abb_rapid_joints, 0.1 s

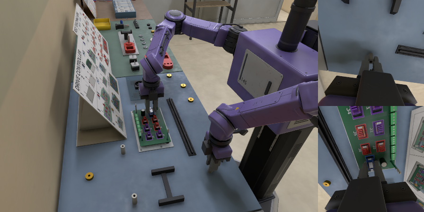R joints 100 47 76 108 -56 -98 6, 479 -167 46, 0 0 -100, 99 -10 0, 21. L joints 148 28 27 133 -46 -51 70, 365 166 41, 0 0 -100, -10 -99 0, 15. Torso joints 656. Base. Camera 707 562 696, -26 -72 -64, -95 32 3
T_ROB_R: MoveAbsJ [99.6,47.0,76.3,107.9,-55.8,-98.1,5.6], vmax, fine, tool0;
T_ROB_R: g_MoveTo 20.9;
T_ROB_L: MoveAbsJ [147.8,28.4,27.4,132.8,-46.1,-51.3,70.5], vmax, fine, tool0;
T_ROB_L: g_MoveTo 15.1;
Set_torso [656.3];
Set_base [0.0,0.0,0.0];

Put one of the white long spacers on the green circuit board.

T_ROB_R: MoveAbsJ [104.5,47.4,75.9,109.1,-50.7,-100.8,12.6], vmax, fine, tool0;
T_ROB_L: MoveAbsJ [149.8,28.4,31.1,130.6,-39.4,-56.5,69.8], vmax, fine, tool0;
T_ROB_L: g_MoveTo 0.0;
